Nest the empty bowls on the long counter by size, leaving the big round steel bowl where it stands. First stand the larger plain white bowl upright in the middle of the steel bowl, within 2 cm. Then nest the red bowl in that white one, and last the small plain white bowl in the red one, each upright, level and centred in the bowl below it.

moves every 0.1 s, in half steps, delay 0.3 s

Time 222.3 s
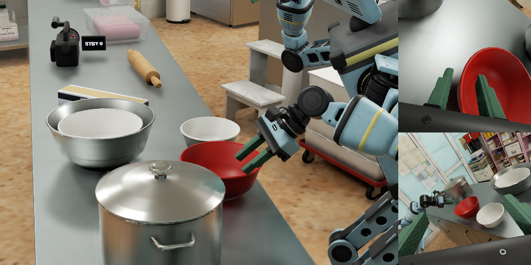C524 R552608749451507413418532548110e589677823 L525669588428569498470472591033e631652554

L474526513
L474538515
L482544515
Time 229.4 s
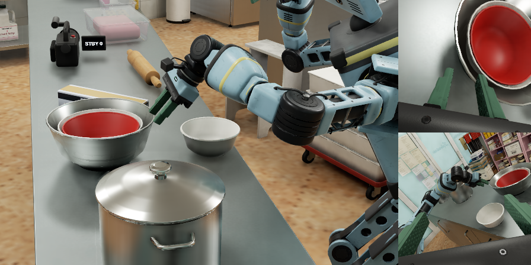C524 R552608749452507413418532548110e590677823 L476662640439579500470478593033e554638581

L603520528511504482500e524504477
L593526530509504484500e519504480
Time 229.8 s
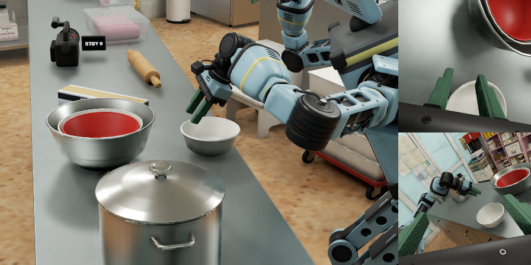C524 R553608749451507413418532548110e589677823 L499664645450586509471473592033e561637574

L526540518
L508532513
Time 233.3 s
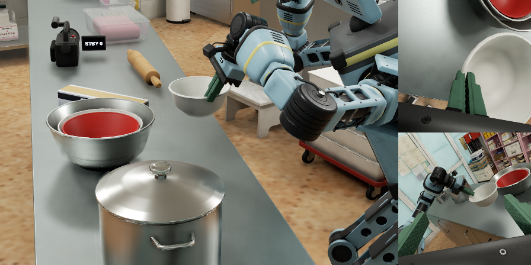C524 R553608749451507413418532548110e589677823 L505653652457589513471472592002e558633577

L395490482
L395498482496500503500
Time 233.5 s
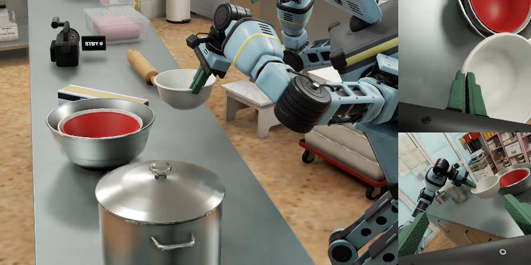C524 R553608749451507413418532548110e589677823 L498649650457590513470473592002e556630581

L397504480496500503500
L395508480
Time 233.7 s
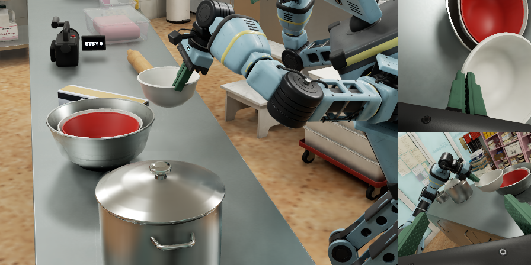C524 R552608749451507413418532548110e589677823 L484646648457590511470474592002e552629585

L397516482496498503500
L399526481
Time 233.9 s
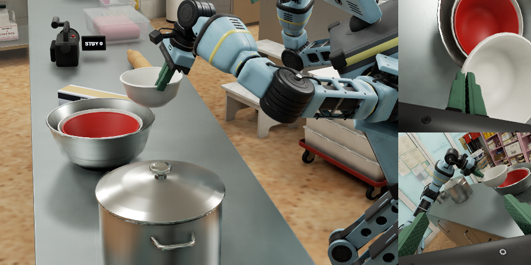C524 R552608749451507413418532548110e589677823 L473646647458590510470475592002e548629590

L412542483496500503500
L427554487
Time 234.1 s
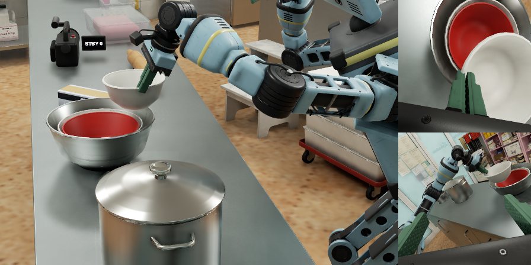C524 R552608749451507413418532548110e589677823 L462647645458590510470476592002e545628596

L450560491
L473558495
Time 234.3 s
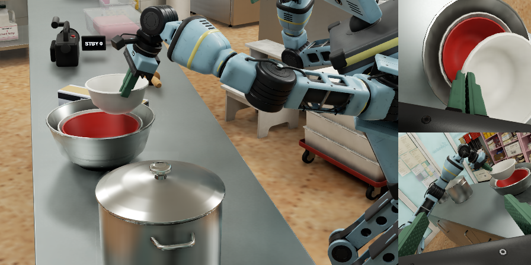C524 R552608749451507413418532548110e589677823 L451650643458590509470477592002e541628605

L487548496
L495536497
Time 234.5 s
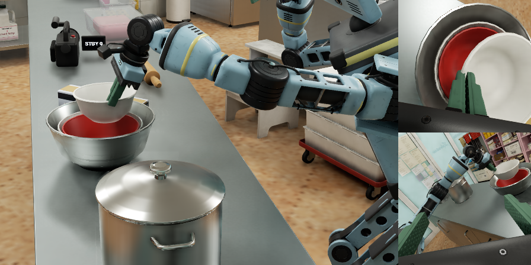C524 R552608749451507413418532548110e589677823 L444656642458590509470477593002e538629612

L500518498
L500506500
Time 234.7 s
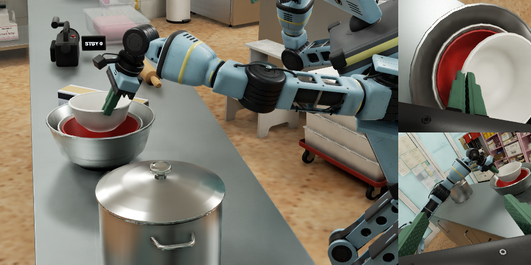C524 R552608749451507413418532548110e589677823 L442661642457590508470477593002e537632613

hold
hold
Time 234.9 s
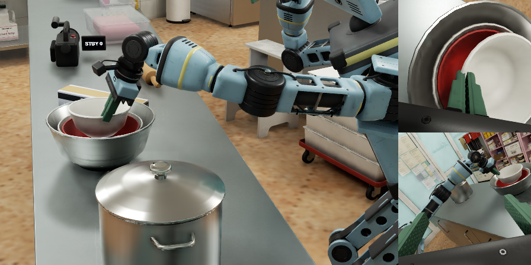C524 R552608749451507413418532548110e589677823 L442666641457590508470477593002e537634613

hold
hold
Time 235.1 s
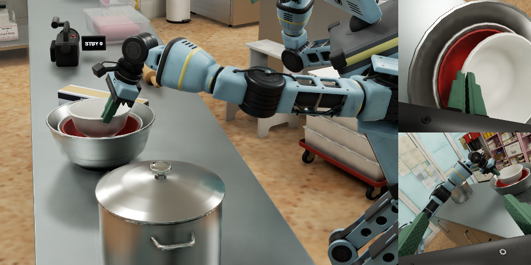C524 R552608749451507413418532548110e589677823 L442666641457590508470477593002e537635612

hold
L500500502
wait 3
L502522500
L502544500
L500554500
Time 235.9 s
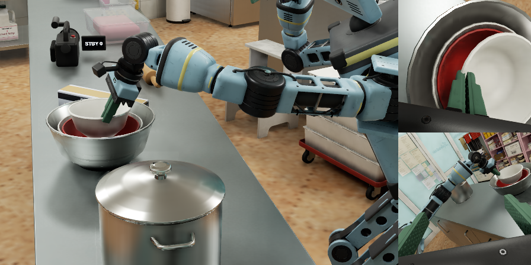C524 R552608749451507413418532548110e589677823 L442666642457590508470477593002e537635613

L500550500500500498500
L500542502
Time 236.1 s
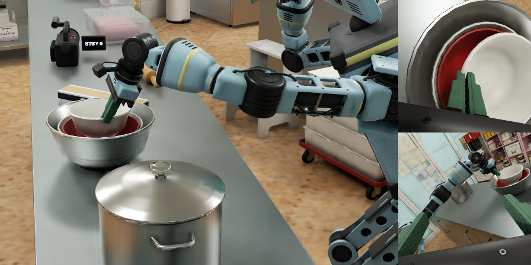C524 R553608749451507413418532548110e589677823 L442667642457590508470477593002e537636612

L500530500
L500518500
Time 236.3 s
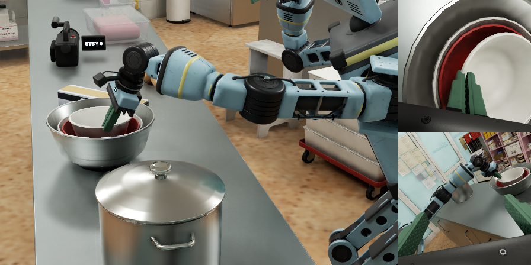C524 R552608749451507413418532548110e589677823 L442672642457590508470477593002e537639610

L500508500500500502510
L500502500500500502507
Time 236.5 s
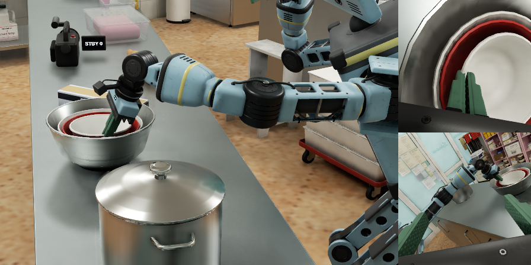C524 R552608749451507413418532548110e589677823 L442678642458590508470478593002e537641610

hold
L500500500
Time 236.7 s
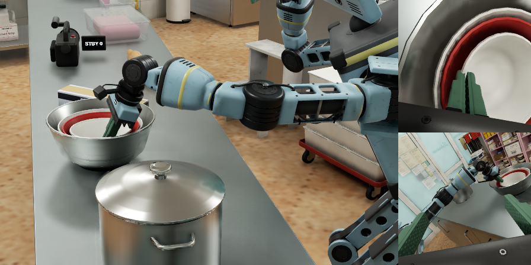C524 R552608749451507413418532548110e589677823 L442681642458590508470478593002e537642610

hold
hold
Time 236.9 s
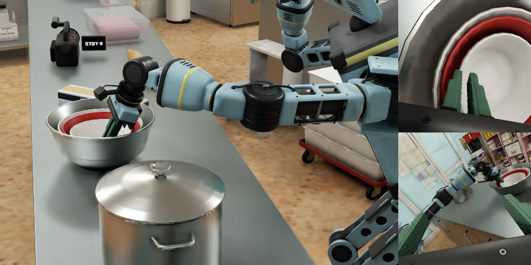C524 R552608749451507413418532548110e589677823 L442681642457590508470477593008e537642609

L501482496
L504460489
L507438482
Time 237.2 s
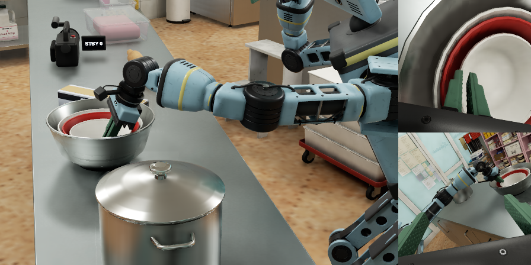C524 R552608749451507413418532548110e589677823 L442681642457590508470477593008e537642609

L510426478500500500540e508456490
L514412475501500508540e517460471
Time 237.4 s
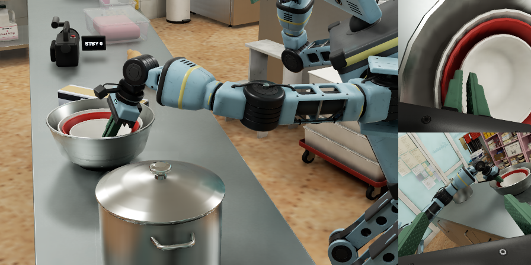C524 R552608749451507413418532548110e589677823 L442680642457590508470477593008e537642609

L522410474503500518540e528474440
L539424477504500524540e540488418
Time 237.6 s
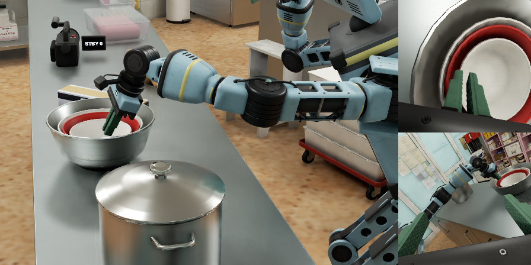C524 R552608749451507413418532548110e589677823 L443673640457590508470477593008e538639608

L555444480504500524540e551502408
L570458483505500526540e562508404
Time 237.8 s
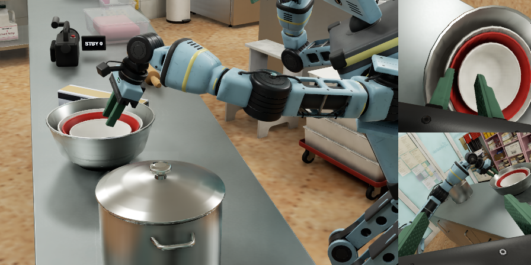C524 R552608749451507413418532548110e589677823 L444664637455589508471477593031e539634605

L579468486507500527536
L587476486507502525500
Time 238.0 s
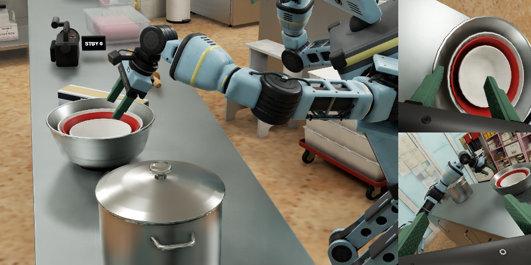C524 R552608749452507413418532548110e589677823 L448655634447584509473473592059e544633597

L587478488504502524500
L577484490503500518500
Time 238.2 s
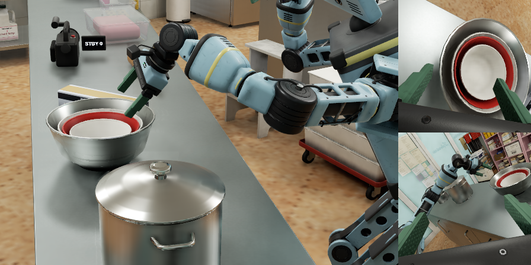C524 R552608749452507413418532548110e589677823 L455650632439578510476469592088e550633586

L562488493504500509500
L540494495
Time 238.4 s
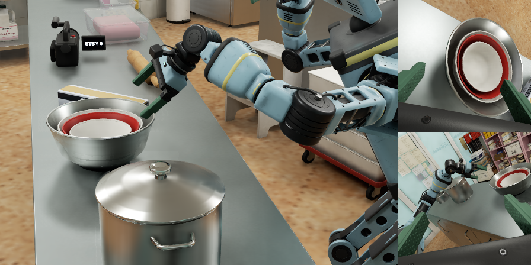C524 R553608749452507413418532548110e589677823 L467646630429570513480463591110e558635577

hold
hold
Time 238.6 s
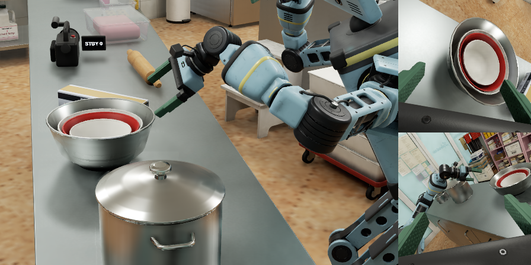C524 R553608749452507413418532548110e589677823 L475644629425565513483461591110e565637570

L498500502500500500500
hold
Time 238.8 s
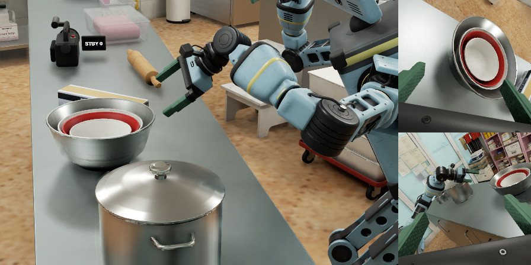C524 R553608749452507413418532548110e589677823 L479644629425564514483461590110e569638568

L500500500
hold
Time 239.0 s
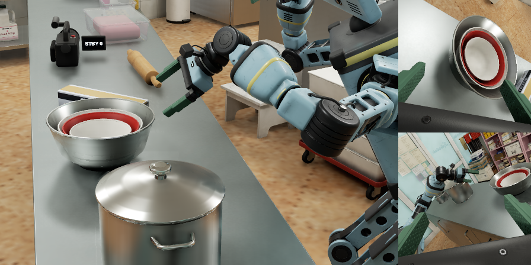C524 R552608749452507413418532548110e589677823 L479644629425564514483461590110e569638568

hold
hold
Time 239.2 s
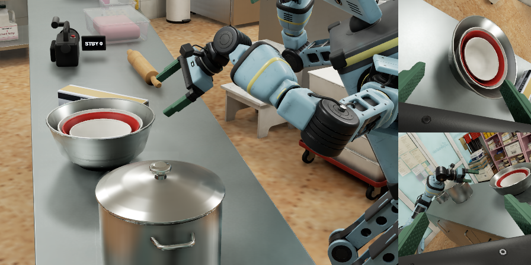C524 R553608749451507413418532548110e589677823 L479644629425564514483461590110e569638568

hold
hold
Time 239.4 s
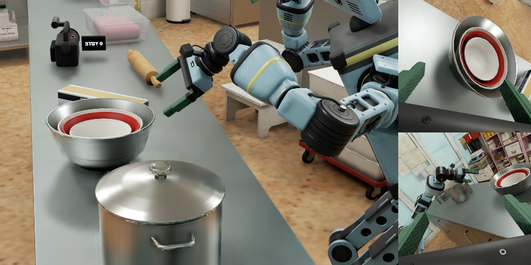C524 R553608749451507413418532548110e589677823 L479644629425564514483461590110e569638568

hold
hold
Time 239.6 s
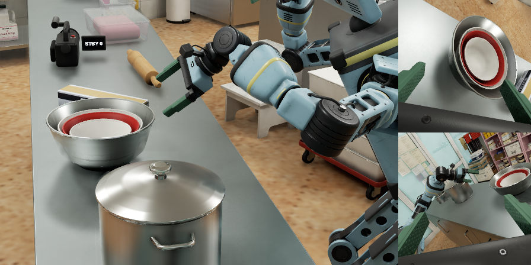C524 R552608749451507413418532548110e589677823 L478644629425564514483461590110e569638568

hold
hold
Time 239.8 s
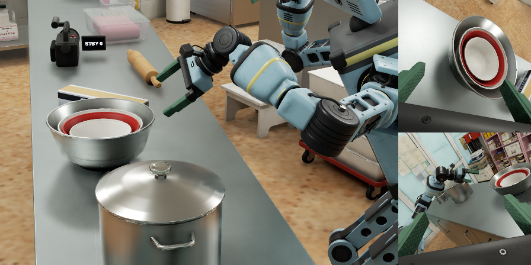C524 R553608749451507413418532548110e589677823 L478644629425564514483461590110e569638568

done
